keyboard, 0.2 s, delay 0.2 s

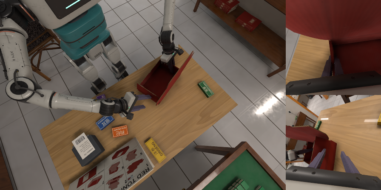R 10 735 216, 65 70 30, -44 67 -60, 64. L 194 800 462, 29 94 -21, -59 0 -81, 9. Base. Camera 1600, -1 94 33, 100 1 0

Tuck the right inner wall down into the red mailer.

R> d10 f2 w15 L> x9
